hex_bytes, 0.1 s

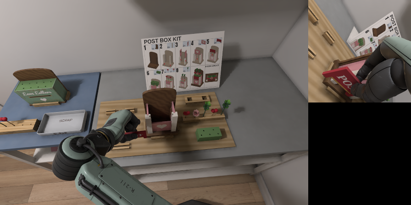R -100 523 235, 44 89 9, -2 -9 100, 0, tips 20 46 148, 22 66 150, 8 54 76, -13 52 67. Base. Camera 1506, -4 82 58, 100 5 0

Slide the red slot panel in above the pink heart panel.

70E87D7CD800800800FFF800800800800800800800800800800800800800800800
